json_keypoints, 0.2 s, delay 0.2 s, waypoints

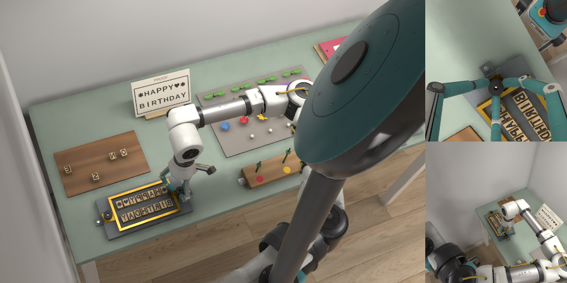R 437 -80 40, 0 0 -100, -20 98 0, 25, tips 0 -19 199, 16 10 199, -16 9 199. Base. Camera -88 420 1572, 34 -39 -86, -61 -79 11
{"arm": {"points": [437.2, -80.4, 159.9, 441.2, -102.3, 39.9, 432.2, -58.5, 39.9], "thumb": [0.0, -18.9, 199.5], "index": [15.8, 9.5, 199.2], "middle": [-16.5, 9.3, 199.3]}, "base": [0.0, 0.0, 0.000]}

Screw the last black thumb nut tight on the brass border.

{"arm": {"points": [436.7, -79.7, 161.9, 455.3, -97.2, 41.8, 417.0, -62.7, 41.9], "thumb": [0.0, -23.5, 199.3], "index": [20.3, 11.5, 199.1], "middle": [-20.5, 11.7, 199.2]}, "base": [-0.1, -0.8, 0.000]}
